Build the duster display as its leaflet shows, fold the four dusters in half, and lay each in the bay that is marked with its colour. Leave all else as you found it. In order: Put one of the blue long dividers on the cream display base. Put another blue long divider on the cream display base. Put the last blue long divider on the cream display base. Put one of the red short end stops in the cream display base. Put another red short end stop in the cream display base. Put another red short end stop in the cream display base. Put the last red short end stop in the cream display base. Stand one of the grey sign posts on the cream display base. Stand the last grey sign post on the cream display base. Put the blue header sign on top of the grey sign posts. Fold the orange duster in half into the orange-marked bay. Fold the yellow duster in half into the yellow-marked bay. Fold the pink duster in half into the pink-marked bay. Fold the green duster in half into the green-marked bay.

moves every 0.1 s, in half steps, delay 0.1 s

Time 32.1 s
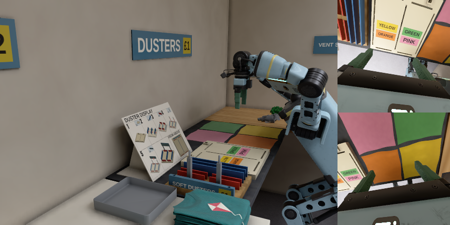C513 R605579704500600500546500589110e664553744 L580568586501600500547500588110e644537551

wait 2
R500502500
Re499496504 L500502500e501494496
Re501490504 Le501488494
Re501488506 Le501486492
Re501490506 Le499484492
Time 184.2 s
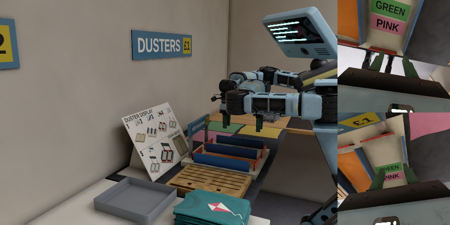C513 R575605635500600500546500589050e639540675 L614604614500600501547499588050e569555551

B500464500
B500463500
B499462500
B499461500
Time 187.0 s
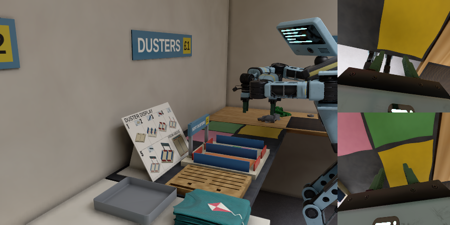C513 R623605726500600500545500589050e688540767 L662604706500600501547499588050e618555642

B500487501
B500489501
B500491500
B500493499
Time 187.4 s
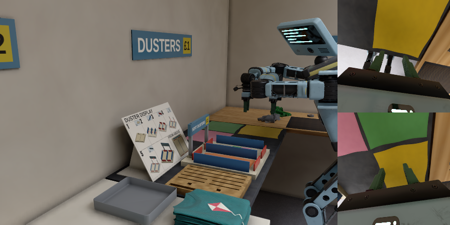C513 R625605731500600500545500589050e690540772 L665604710500600501547499589050e620555647

B500496500
hold
hold
hold
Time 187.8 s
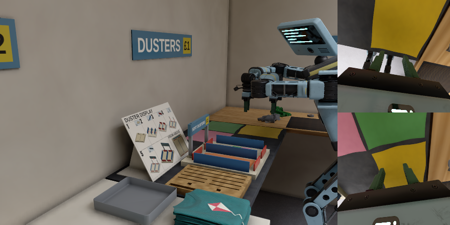C513 R626605731500600500545500589050e690540772 L665604711500600501547499589050e621555648

hold
hold
R500504500 L500504500
R502508502 L502508500
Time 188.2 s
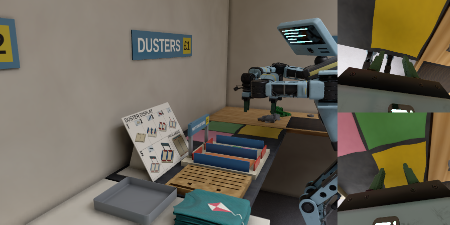C513 R626605732500600500545500589050e690540772 L665604711500600501547499589050e621556648

R504514503 L504514503
R505520505500502500500 L503520505
R505530507 L505530505500502500500
R507536509 L507538507
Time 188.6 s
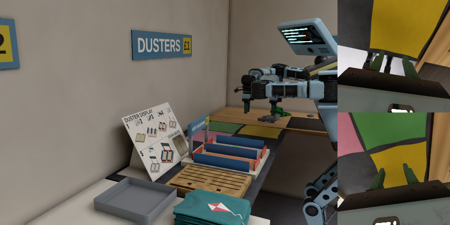C513 R627610733500600501546500589050e691543773 L666609712500600501547499588050e621558648

R509544511500502500500 L509544509
R510550512498504500500 L511550510500502500500
R512558512 L511556510
R510558512500502500500 L509560507500502500500
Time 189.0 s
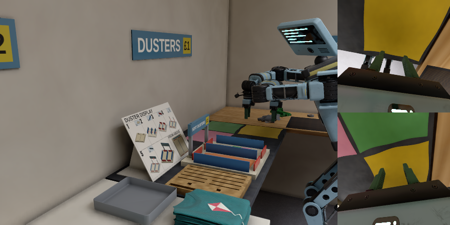C513 R629621735500600500548500588050e692549775 L668620714500600501548499588050e624564650

R509558509500502500500 L507560507
R507554507 L505554505e509522505
R503550505 L504548503
R502540502 L502540500
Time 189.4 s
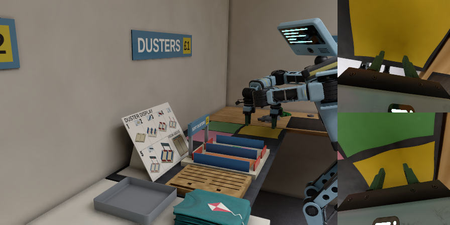C513 R631633737500600500548500588050e693555776 L669632715500600500548499587050e626570651

R500532500 L500532500
R500526500 L500524500
R500516500e498502498 L500516500
R500510500e496498497 L500510500
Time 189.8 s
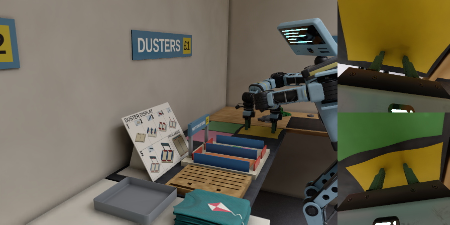C513 R631639737500600500548500588050e692558775 L669638715501600501548499587050e627573651

hold
hold
hold
R500504500500502500491 L500502500500500500490
L500502500500500500490
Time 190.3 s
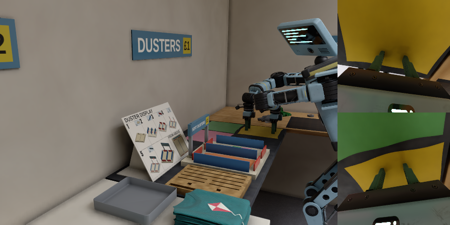C513 R631639737500600500549500587050e692557775 L669638715500600501548499587048e627574651

R500504500500500500500
L500502500500500500503
R500504500500500500495 L500502500500500500496
hold
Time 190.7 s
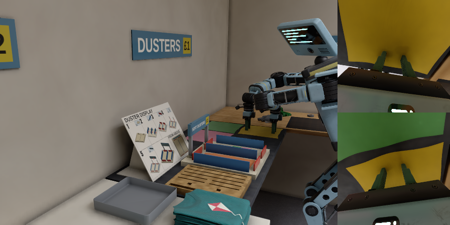C513 R631639737500600500549500587038e692557775 L669638715500600501548499587043e627574651

hold
hold
R500504500500500500492 L500502500500500500493
hold
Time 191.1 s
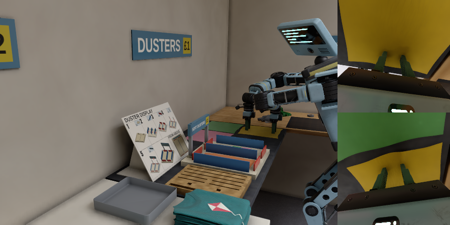C513 R631639737500600500549500587030e692557775 L669638715500600501548499587030e627574651

hold
hold
R500504502500500500494 L500502500500500500493
hold
hold
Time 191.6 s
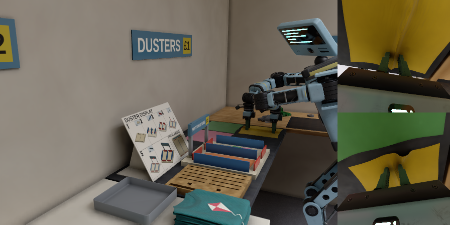C513 R631639737500600500549500587025e692557775 L669638715500600501548499588024e627574651

hold
R500504500500500500493 L500502500500500500494
hold
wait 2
R500504500500500500494 L500502500500500500493
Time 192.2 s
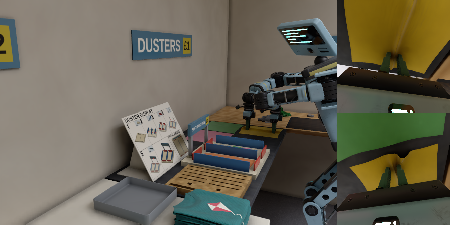C513 R631639737500600500549500587018e692557775 L669638715500600501548499588018e627574651

hold
hold
hold
R500504502500500498494 L500502500500500500494
R500504502500500498494 L500502500500500500494
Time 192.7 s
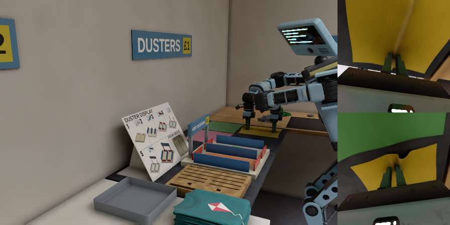C513 R631639737500600500549500587004e692557775 L670638715500600501548499588003e627574651

R500504500500500500495 L500502500498500500495
hold
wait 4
R502500500 L500500500
R502494500 L500494500
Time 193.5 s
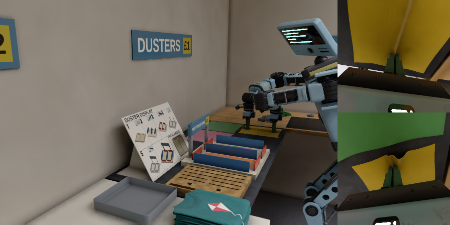C513 R631639737500600500549500587002e692557775 L670638715500600500548500588002e627574651

R500486500 L500484500
R500476500 L500476500
R500466500 L500468500
R500460500 L500460500
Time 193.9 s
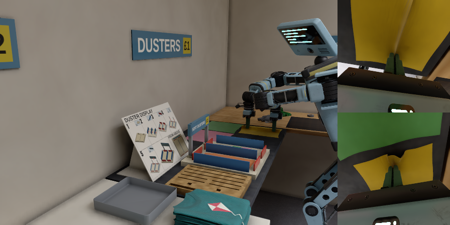C513 R631635737500600500549500587002e693555776 L669634715500600500548500587002e626571651

R500454500 L500452500500500498500e492470499
R500452500 L500450500
R500450500 L500450500
R498450500 L500450500
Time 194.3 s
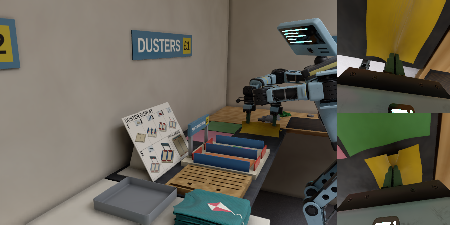C513 R631624737500600500549500587002e694549777 L669623715501600500548499587002e625565652

R496448501 L498448502
R496450501 L495450503
R494452503 L493450505
R491450505 L493450505
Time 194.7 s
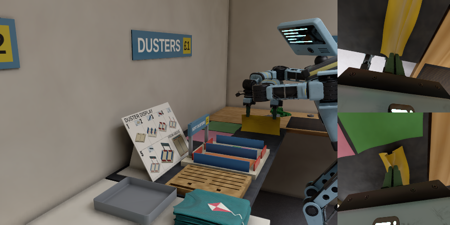C513 R630613737500600500549500587002e694544777 L669612716501600500548500587002e624560652

R489450505 L491450505
R489452505500498500500 L489452507500498500500
R487452504e497472492 L487452508e500468502
R485452506500498500500 L487452508500498500500e500466502
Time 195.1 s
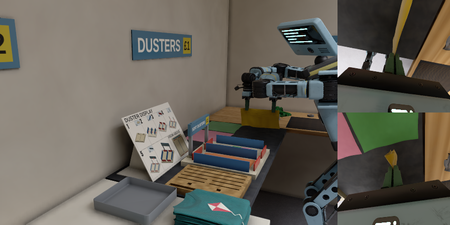C513 R628602738500600500548500588002e694539776 L667601717501600500548500588002e624554652

R487454506 L489454509
R489460507 L489460507
R489466505 L491466505
R492476503500498500500 L493476505500498500500
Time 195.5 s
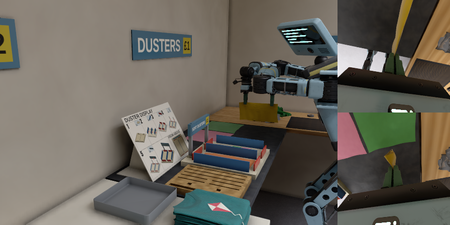C513 R625592739500600500547500588002e693535774 L664591718500600500547500588002e624548653

R494484501 L495484503
R498490502 L498490502
hold
R500498500
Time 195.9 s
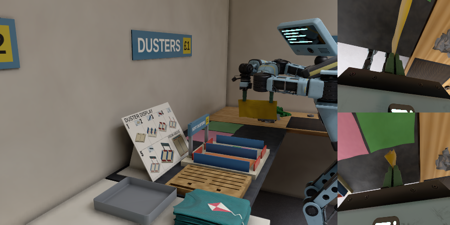C513 R624589740500600500547500588002e693534774 L663588719500600500547500588002e625547653

L500500500
hold
hold
hold
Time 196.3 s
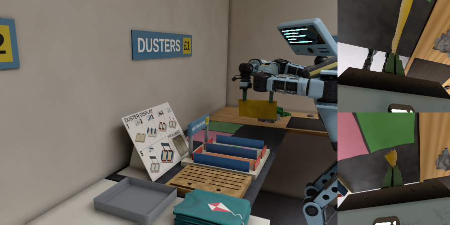C513 R624589740500600500547500588002e693534774 L663588719500600500547500588002e625547653

hold
hold
hold
hold
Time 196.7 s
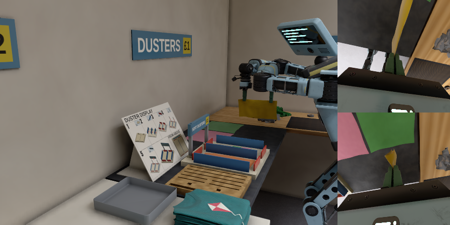C513 R624589740500600500547500588002e693534774 L663588719500600500547500588002e625547653

hold
hold
hold
hold
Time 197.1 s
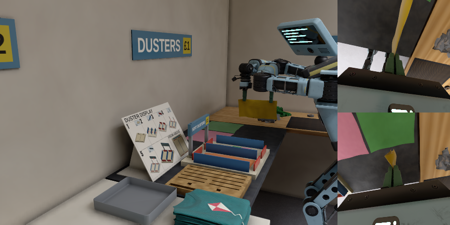C513 R624589740500600500547500588002e693534774 L663588719500600500547500588002e625547653

hold
hold
hold
B500501500
B500504500
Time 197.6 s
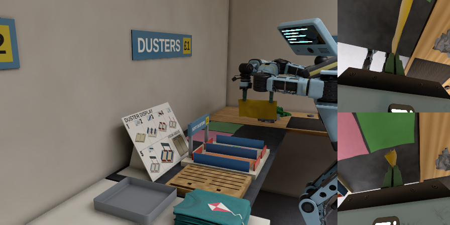C513 R624589740500600500547500588002e693534774 L663588719500600500547500588002e625547653

B500506500
R498500498 B500508500
B500510500
B500513500
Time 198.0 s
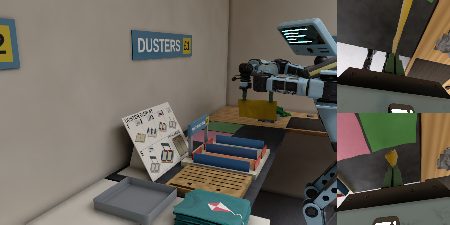C513 R622589737500600500547500588002e691534770 L662588716500600500547500588002e623547650

B501515500
B501517500
L498500500 B500519500
B500522500
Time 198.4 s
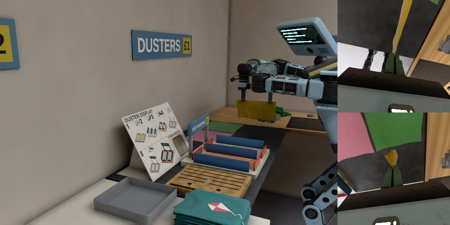C513 R619589730500600500547500588002e688534764 L658588710500600500547500588002e619547643

B500524500
B501525500
B501527500
B500528501
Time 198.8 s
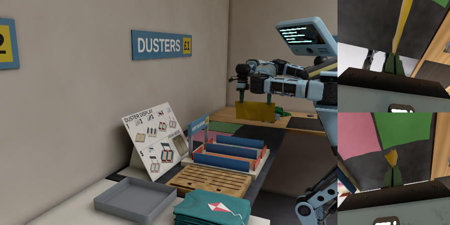C513 R613589720500600500547500588002e682534754 L652588700500600500547500588002e614547634

B500530501
B501532500
B501533500
B501534500
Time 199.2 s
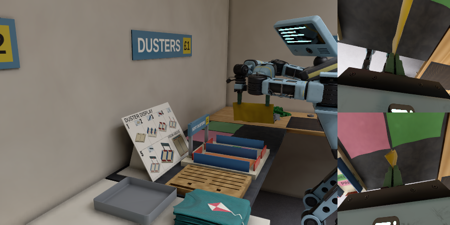C513 R607589708500600500546500589002e676534742 L646588687500600500547500589002e607547621

B500536500
B500537500
B501538500
B501538500
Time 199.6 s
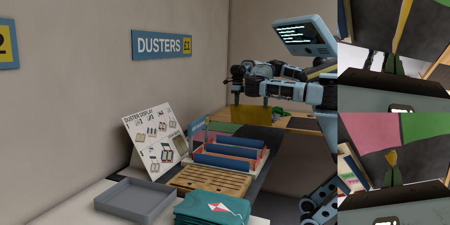C513 R599589693500600500546500589002e668534728 L638588673500600500547500589002e600547607

B501538500
B501538500
B501539500
B500540500
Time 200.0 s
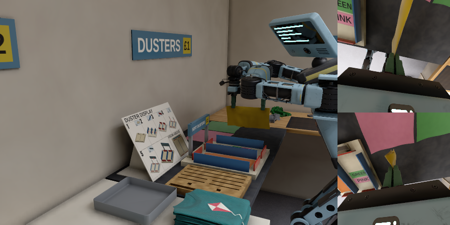C513 R591589679500600500546500589002e660534713 L630588658500600500547500589002e592547592

B500540501
B501540501
B501539500
B501539500
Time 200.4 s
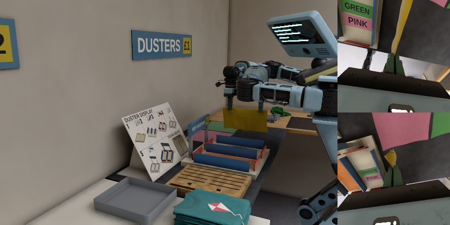C513 R582589663500600500546500589002e651534697 L621588642500600500546500589002e583547576

B501538500
B501538500
B500537500
B500536500
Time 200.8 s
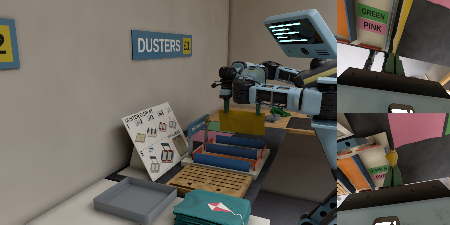C513 R574589648500600500546500589002e643534682 L613588628500600500546500589002e575547561

B501535500
B501534500
B500532500
B500530500
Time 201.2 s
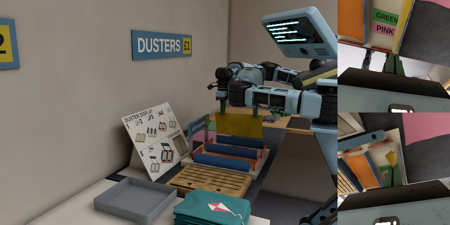C513 R567589635500600500546500589002e636534669 L606588614501600500546500589002e568547548

B501529500
B501528501
B500526501
B500524500
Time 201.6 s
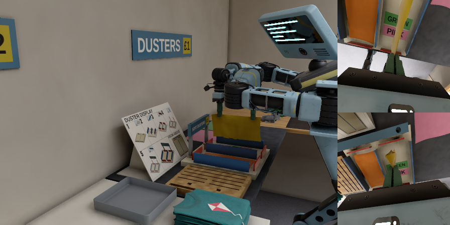C513 R561589624500600500546500589002e630534658 L600588603501600500546500589002e562547537

B501522500
B501521500
B500518500
B500516500
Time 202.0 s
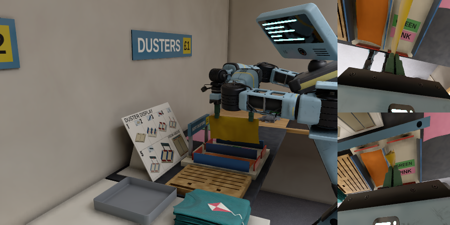C513 R557589616500600500546500589002e626534650 L596588595501600500546500589002e558547529

B500514500
B500512500
B500509500
B500506500
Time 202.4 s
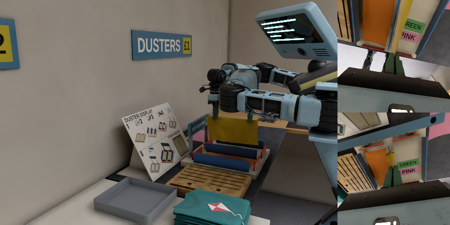C513 R554589611500600500546500589002e623534645 L594588590500600500546500589002e556547524

B500504500
hold
hold
hold
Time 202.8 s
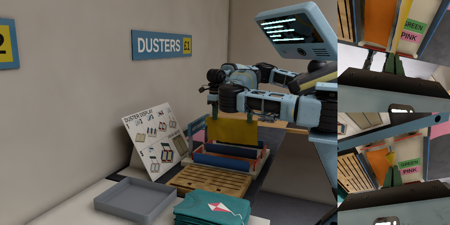C513 R554589610500600500546500589002e623534644 L593588590500600500546500589002e555547523

hold
hold
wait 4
R502504502 L502504502
R503508505 L503508505
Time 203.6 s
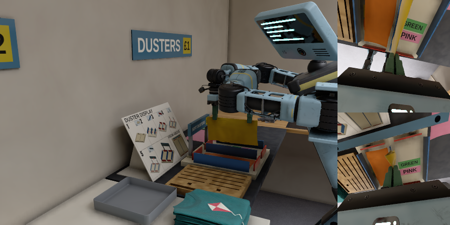C513 R554589610500600500546500589002e623534644 L593588590500600500546500589002e555547524

R505514509 L505516507
R507520511 L505522509500502502500
R505530509 L505528507
R503534506 L503534505
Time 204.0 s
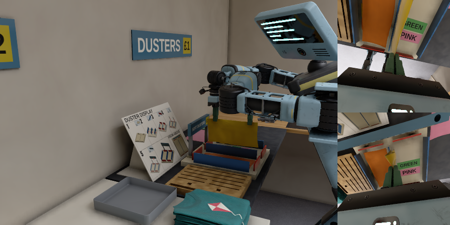C513 R555593612500600500546500589002e624536646 L594592591500600500547500588002e556549525

R500536498 L500536498
R495534491 L495534491
R490528482 L490530482
R487522476 L487524474
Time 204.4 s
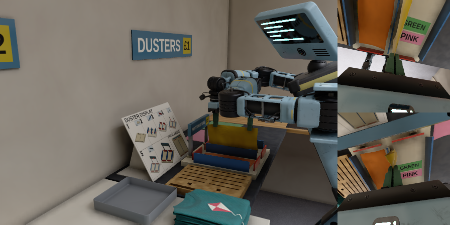C513 R555601611500600500546500589002e622540645 L594600590500600500547500588002e555554523

R486520472 L486520472
R486520472 L486518472
R485518474502500500500 L486518472502500498500
R485518474504500501500 L485520474
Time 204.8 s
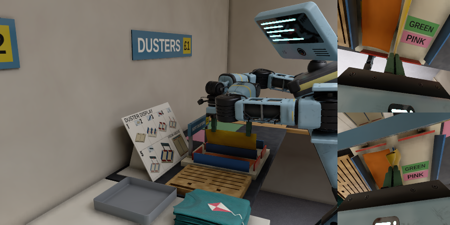C513 R552605605500600500546500589002e618542641 L591604584500600500547500588002e551557517

R485520474504500499500 L485520474502500498500
R485522476504500499500 L485520474504500499500
R485520476504500499500 L487522474505500497500e481510463
R487520474504500499500 L487522476505500497500
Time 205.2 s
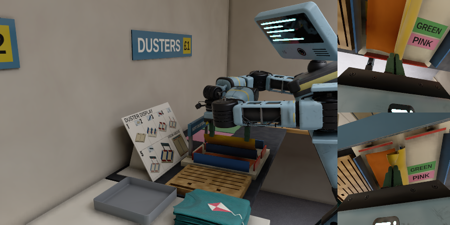C513 R548610599501600503546497589002e613544636 L588609578501600503547496588002e547560509

R487522476505500497500 L487522476505500497500
R487522476505500497500 L487522474504500499500
R487522476506500499500 L487522474504500499500
R487522476506500499500 L487522476505500497500
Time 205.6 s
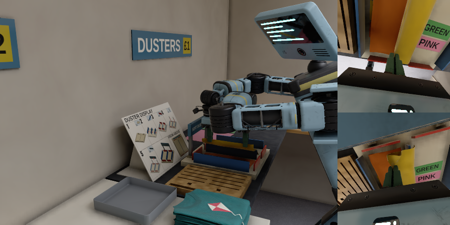C513 R546614594504600506546493588002e608547629 L585614573503600507547493588002e544563502

R487524476504500499500 L487524476505500497500
R487524478504500499500 L487526476506500497500
R487524478506500497500 L487526478506500497500
R487524478506498497500 L489524478505500497500
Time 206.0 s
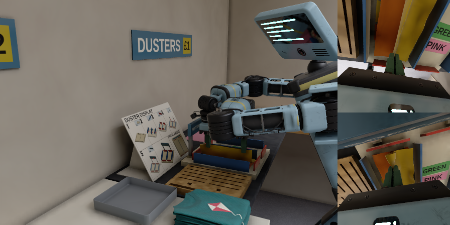C513 R543620589505599510546489588002e604550622 L582619568505599511547488588002e542568493

R487524478506498499500 L489524476504500499500
R489524478504500499500 L489526478504500499500
R489522480504500499500 L491524481504500499500
R490520484 L492520483502500498500
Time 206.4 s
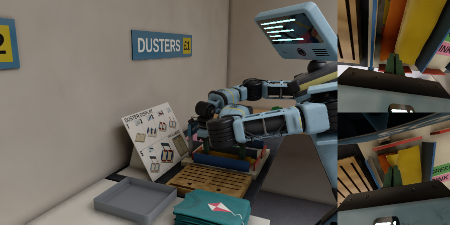C513 R540625584507599514545484588002e600554614 L579625563507599514546484587002e541571485

R493514489502500500500 L494514487
R497508495 L497508494500500498500
R498504498
hold
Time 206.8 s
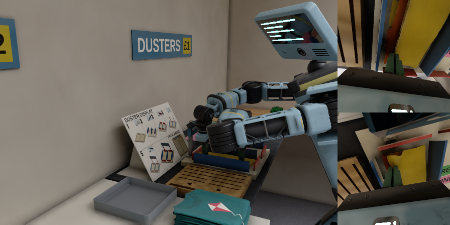C513 R539628582507599515545483587002e599555611 L578627561508598515546483587002e541572482

hold
hold
R500500500500500500512 L500500500500500500512
hold
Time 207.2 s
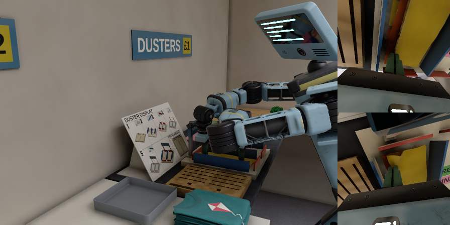C513 R539628581507599515545483588002e599555611 L578627561508598515546483587003e541572482

hold
hold
hold
hold
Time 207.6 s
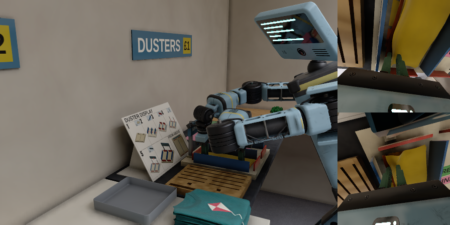C513 R539628582507599515545483587014e599555611 L578627561508598515546483587014e541572482

hold
R500496500 L500496500
R500490500 L500490500
R500480500e500482500 L500480500
R500470500 L500470500
